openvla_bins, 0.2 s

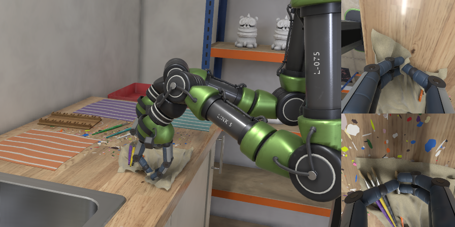R -60 96 1185, -3 97 26, 99 7 -14, 0, tips 0 -7 129, 12 7 131, -12 8 132. L -36 148 977, 0 94 33, -97 -9 23, 0, tips 0 14 143, 12 3 144, -12 4 145. Base. Camera 1330, 5 -96 -27

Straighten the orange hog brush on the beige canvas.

129 127 131 127 130 129 0 128 128 128 128 128 128 128 128 128 128 128 128 128 128 128 1 128 128 128 128 128 128 128 128 128 128 128 128
